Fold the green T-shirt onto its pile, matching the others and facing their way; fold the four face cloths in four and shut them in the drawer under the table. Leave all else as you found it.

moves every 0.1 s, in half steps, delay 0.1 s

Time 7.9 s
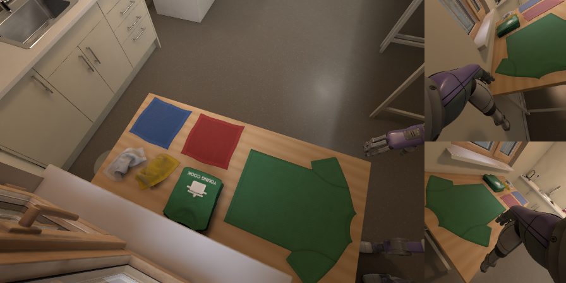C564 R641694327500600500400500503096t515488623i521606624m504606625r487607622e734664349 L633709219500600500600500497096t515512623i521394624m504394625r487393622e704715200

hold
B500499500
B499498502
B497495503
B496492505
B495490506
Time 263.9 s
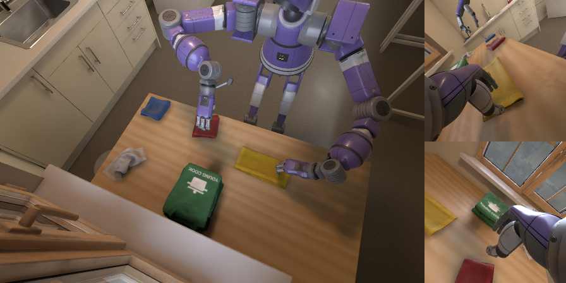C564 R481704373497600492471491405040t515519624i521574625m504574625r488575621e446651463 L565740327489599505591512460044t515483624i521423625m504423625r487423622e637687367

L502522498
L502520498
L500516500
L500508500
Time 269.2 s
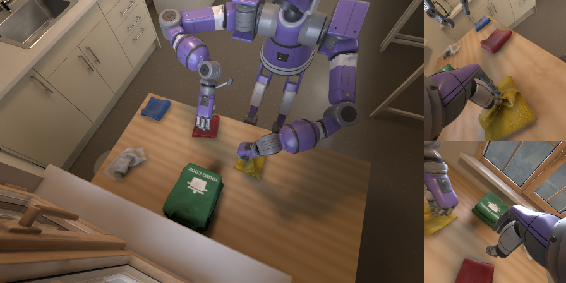C564 R481704373497600492471491405040t515519624i521574625m504574625r488575621e446651463 L523739346517598492590481460000t517464625i521448626m505450625r487453622e604683361

hold
L502502500
hold
hold
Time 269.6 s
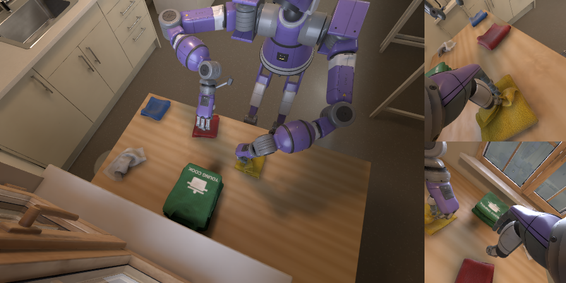C564 R481704373497600492471491405040t515519624i521574625m504574625r488575621e446651463 L523741346519598491589479460000t517464625i521449626m505450625r487453622e603683361

L500502500
hold
L500504500
hold
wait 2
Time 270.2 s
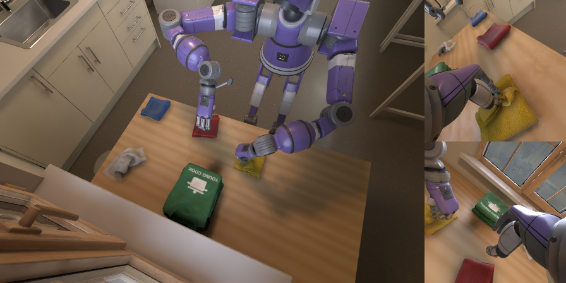C564 R481704373497600492471491405040t515519624i521574625m504574625r488575621e446651463 L523741346519598491589480460000t517464625i521449626m505450625r487453622e603683361

Lt504458477i497525487m500511493r500498500
Lt501480492i499505497m499494499r499485502
Lt498512500i500479500m498476501r499473502
Lt498528500i499471500m498469500r499469499
Lt498532500i499475499m499475500r501479498
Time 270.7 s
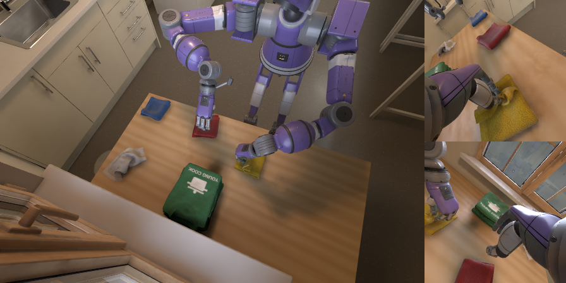C564 R481704373497600492471491405040t515519624i521574625m504574625r488575621e446651463 L523741346519598491589479460015t516467624i521437626m505435626r486432624e603683361

Lt499520499i500483498m499486499r501488498
Lt500505499i500493499m499495500
Lt500499500i501498500m500499500
hold
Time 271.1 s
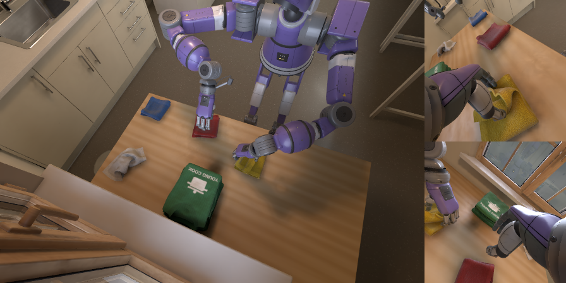C564 R481704373497600492471491405040t515519624i521574625m504574625r488575621e446651463 L523741346519598491589479460062t515492624i521415625m504415625r487415622e603683361

hold
L500498500502500502500
L500498500503500506500
L500498500503500508500
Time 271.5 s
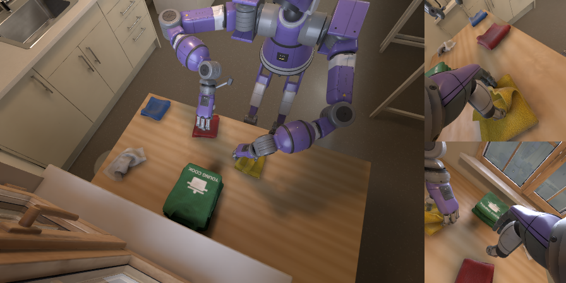C564 R481704373497600492471491405040t515519624i521574625m504574625r488575621e446651463 L523741346518598492590480460060t515491624i521416625m504415625r487415622e603683361

L496496501505500511500
L489494505505500511500
L489494507505500509500
L487492506505500511500
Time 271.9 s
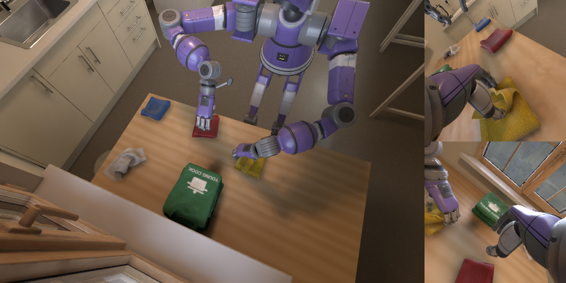C564 R481704373497600492471491405040t515519624i521574625m504574625r488575621e446651463 L521740347510599495591489460060t515491624i521416625m504415625r487415622e605685362

L485490506505500511500
L485490508505500509500
L483486508505500511500
L481482507503500508500
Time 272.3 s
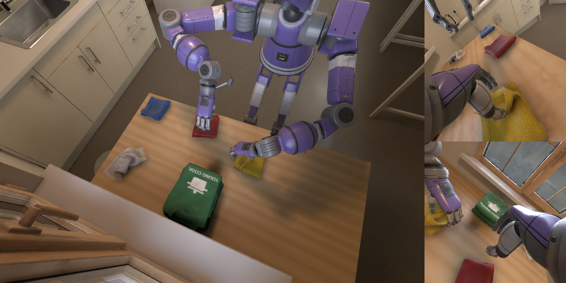C564 R481704373497600492471491405040t515519624i521574625m504574625r488575621e446651463 L518738348503600499591497459060t515491624i521416625m504415625r487415622e605686362

L478478511
L476470511
L479462509
L481456509
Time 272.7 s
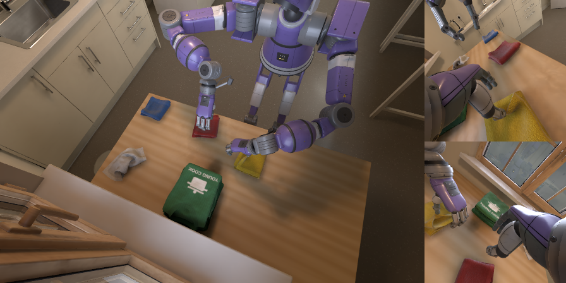C564 R481704373497600492471491405040t515519624i521574625m504574625r488575621e446651463 L513733350500600500591500459060t515491624i521416625m504415625r487415622e603685362

L481456509
L485464506
L494482503e497486495
L500496502502500500500
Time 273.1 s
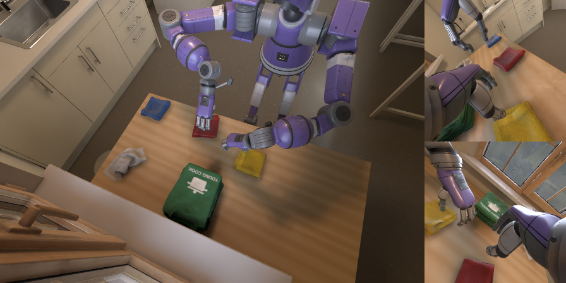C564 R481704373497600492471491405040t515519624i521574625m504574625r488575621e446651463 L509724352500600499591500459060t515491624i521416625m504415625r487415622e600681361

hold
hold
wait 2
L500498498
hold
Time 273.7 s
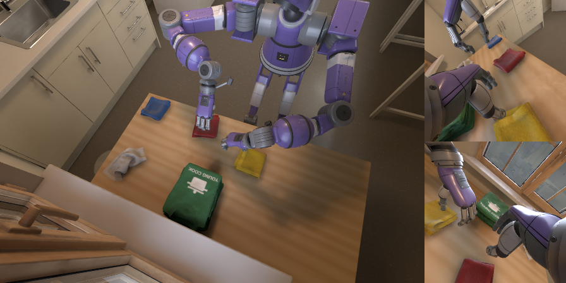C564 R481704373497600492471491405040t515519624i521574625m504574625r488575621e446651463 L509724352500600500591500459060t515491624i521416625m504415625r487415622e600680361

hold
hold
L508488499500486502500t500494500i500505500m500505500r500505500
L516478498500472502500t500488500i500511500m500511500r500511500
L521472497499468504500t500487500i500512500m500512500r500512500
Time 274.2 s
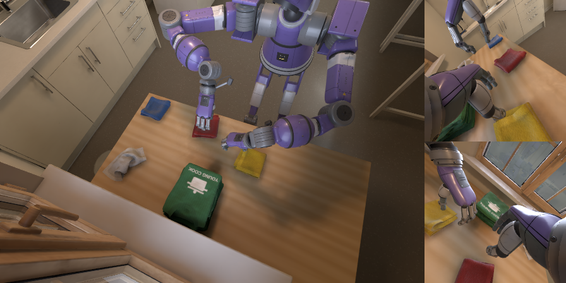C564 R481704373497600492471491405040t515519624i521574625m504574625r488575621e446651463 L510722352499600500594501466054t515488624i521419625m504418625r487418622e604680360

L520472499501468504500t500499500i499500500m500501500r500506500
L520472499502468502500t501489498i499506499m500503499r500505500
L521474497502468502500t500501500i500503500m500503500
L521472497500468502500t500498500i500505500m500505500
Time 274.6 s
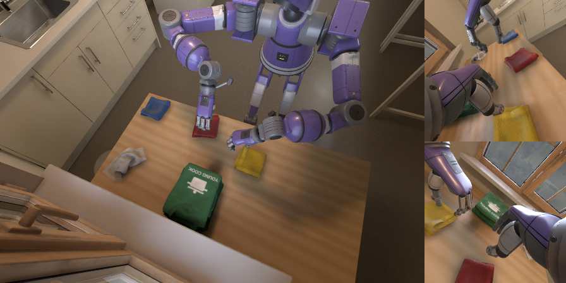C564 R481704373497600492471491405040t515519624i521574625m504574625r488575621e446651463 L515716351497600500599503490034t515476623i521428625m504426625r487428622e613679359

L520474499500468502500t500497500i500502500m500501500
L520474499502468502500t502477494i500512497m500505498e529486496
L521474497502468502500t500501500i500501500m500501500
L523482497500466502500t501491498i500506499m500505499
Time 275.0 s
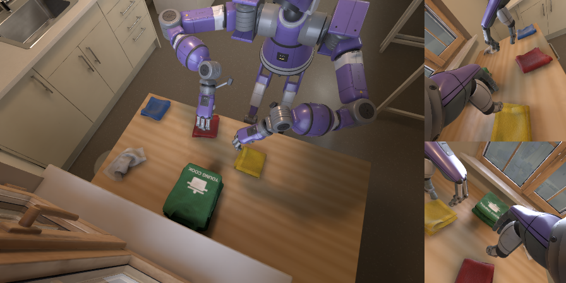C564 R481704373497600492471491405040t515519624i521574625m504574625r488575621e445651463 L519710351495600499599505514016t516465621i521436624m504431624r487430622e619676359

L524490499500464502500t499511503i500494502m500499501
L526494502500464502500
L524494501500464500500i500495501
L524494499500464500500
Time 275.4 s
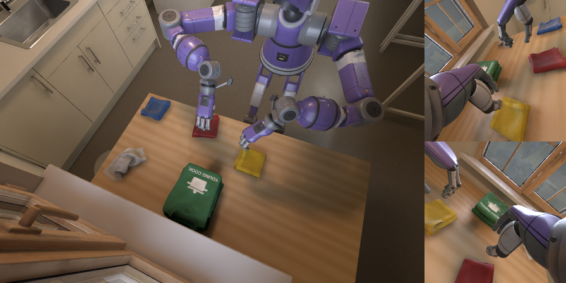C564 R481704373497600491471491405040t515519624i521574625m504574625r488575621e446651463 L525707351494600497592507540027t515474624i521431626m504431625r487430622e624677359

L524494499500464500500
L524494501500464500500
L524494501498464502500
L524494499498464500500
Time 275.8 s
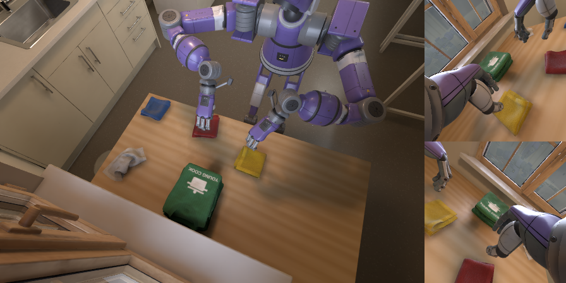C564 R481704373497600492471491405040t515519624i521574625m504574625r488575621e445651463 L530706351494600495577508563029t515476624i521431625m504431625r487430622e625678360

L524494499500464500500
L524494499500466500500e496496499
L524494501500466500500e492496497
L524494501500464500500e488500498
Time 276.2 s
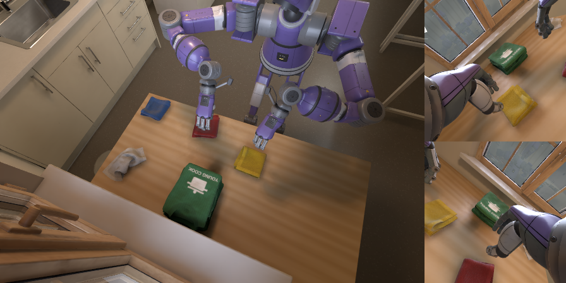C564 R481704373497600492471491405040t515519624i521574625m504574625r488575621e446651463 L535705350495600493558508581030t515476624i521431625m504431625r487430622e624678360

L522496501500466500500e486502498
L514494500498478500500
hold
hold
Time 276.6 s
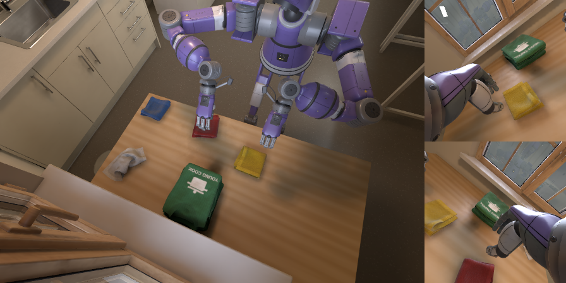C564 R481704373497600492471491405040t515519624i521574625m504574625r488575621e446651463 L539704351496600492540509591030t515476624i521431625m504431625r487430622e622678359

hold
hold
B500498500
B501496500
B502493500
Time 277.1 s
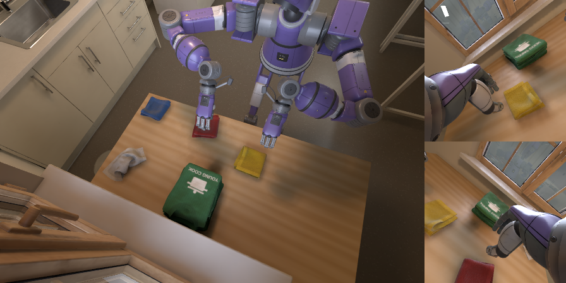C564 R480704373497600492471491405040t515519624i521574625m504574625r488575621e445651463 L539704351496600492540509591030t515476624i521431625m504431625r487430622e621678360

B502490500
B502488500
B503485500
B504483500
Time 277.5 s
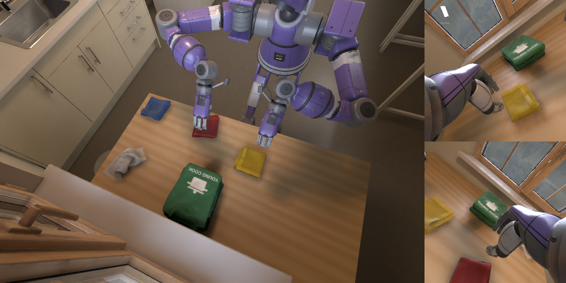C564 R476704374497600492471491405040t515519624i521574625m504574625r488575621e440651464 L534704352496600492540509591030t515476624i521431625m504431625r487430622e616678361

B505480500
B505477500
B505475499
B505473499
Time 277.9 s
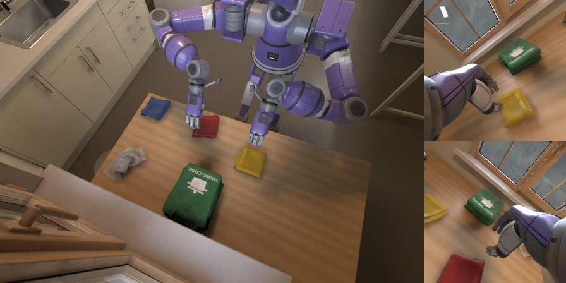C564 R468704376497600492471491405040t515519624i521574625m504574625r488575621e433651465 L527704353496600492540509591030t515476624i521431625m504431625r487430622e609678362

B506471500
B507469500
B507468500
B507467500
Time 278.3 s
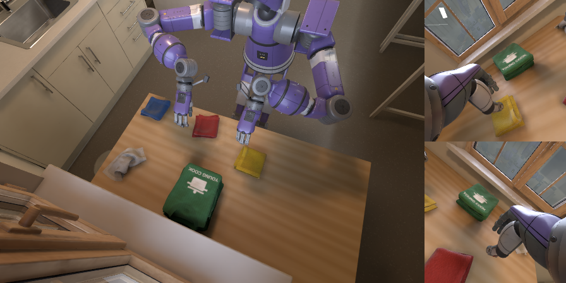C564 R453704379497600492471491405040t515519624i521574625m504574625r488575621e417651469 L512704356496600492540509591030t515476624i521431625m504431625r487430622e593678365

B507464500
B508463499
B508463499
B508462500
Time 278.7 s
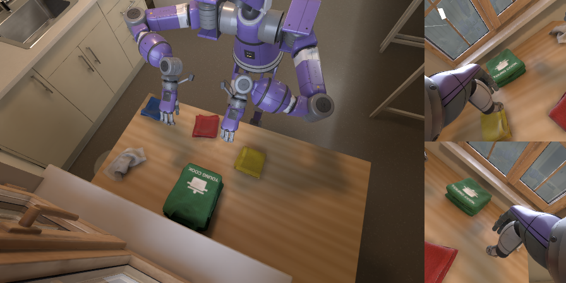C564 R440704382497600492471491405040t515519624i521574625m504574625r488575621e405651472 L498703359496600492540509591030t515476624i521431625m504431625r487430622e581678368

B508461500
B508461500
B509460500
B509460500
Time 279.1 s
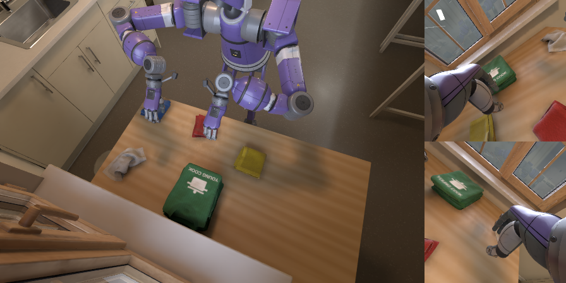C564 R421704386497600492471491405040t515519624i521574625m504574625r488575621e383651476 L479703363496600492540509591030t515476624i521431625m504431625r487430622e560678372

B508461499
B508461499
B508462500
B508462500
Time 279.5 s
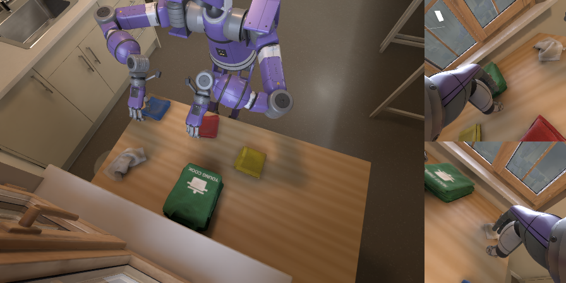C564 R403704390497600492471491405040t515519624i521574625m504574625r488575621e366651480 L462703367496600492541509591030t515476624i521431625m504431625r487430622e543678375

B508463500
B508465500
B508466500
B507467499
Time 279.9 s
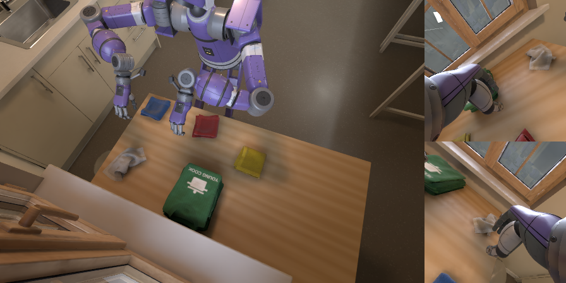C564 R387704393497600492471491405040t515519624i521574625m504574625r488575621e351651483 L446704370496600492541509591030t515476624i521431625m504431625r487430622e527678379

B506469499
B506470500
B506472500
B505475500
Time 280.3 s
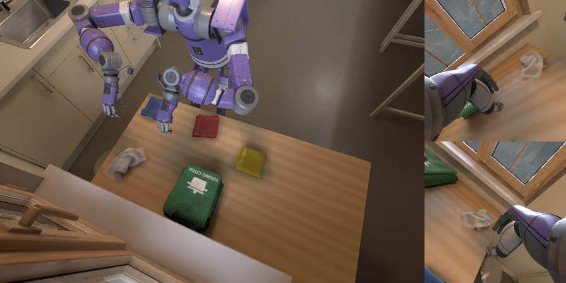C564 R374704396497600491470491405040t515519624i521574625m504574625r488575621e337651486 L432703373496600492541509591030t515476624i521431625m504431625r487430622e513678381

B505477500
B504480500
B504482500
B503485500
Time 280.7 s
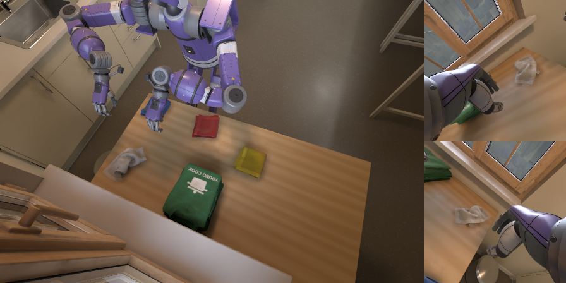C564 R364704398497600492470491405040t515519624i521574625m504574625r488575621e328651488 L422704375496600492541509591030t515476624i521431625m504431625r487430622e504678383

B503488500
B502490499
B502492499
B501495500
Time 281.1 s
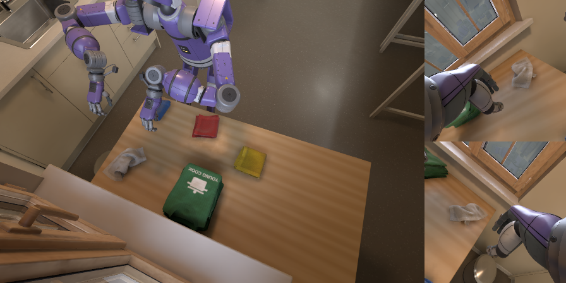C564 R359704399497600492470491405040t515519624i521574625m504574625r488575621e324651489 L417704376496600492541509591030t515476624i521431625m504431625r487430622e499678384

hold
hold
hold
hold
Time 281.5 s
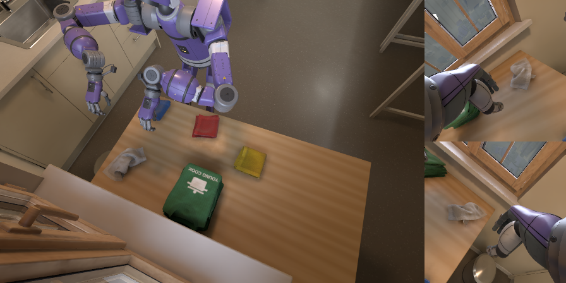C564 R358704399497600492470491405040t515519624i521574625m504574625r488575621e323651489 L416704376496600492541509591030t515476624i521431625m504431625r487430622e499678384

hold
hold
hold
B500500501
B502498511
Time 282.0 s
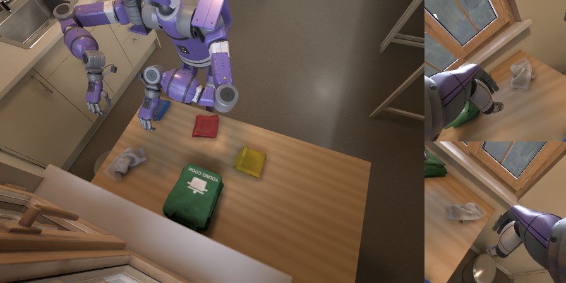C564 R358704399497600492470491405040t515519624i521574625m504574625r488575621e323651489 L416704376496600492541509591030t515476624i521431625m504431625r487430622e499678384

B504494528
B507490544
B509489553
B509489554
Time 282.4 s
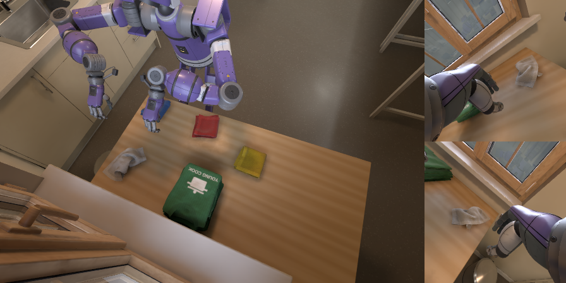C564 R364704390498600491480491403040t515519624i521574625m504574625r488575621e320651473 L424703372497600491532509594030t515476624i521431625m504431625r487430622e507678389

B508491546
B505494529
B502497512
hold
